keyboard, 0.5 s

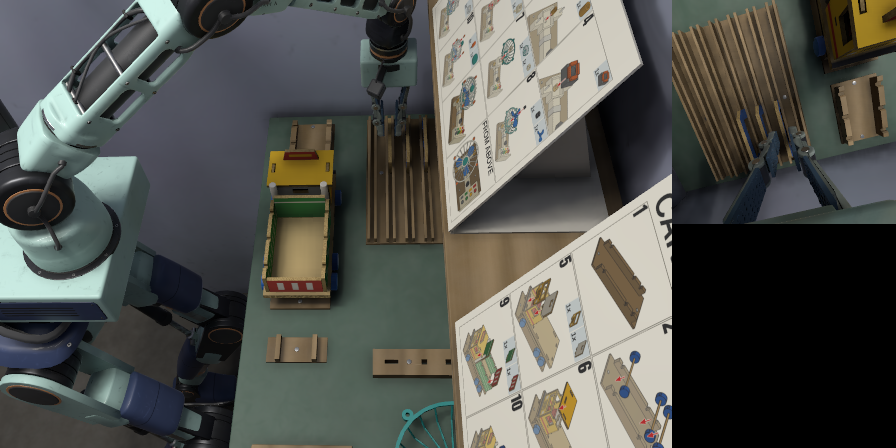R 34 948 887, 0 100 0, -100 0 4, 19. Base. Camera 1024, -6 82 57, 100 7 0

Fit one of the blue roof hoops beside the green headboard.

> a1 f21 s1
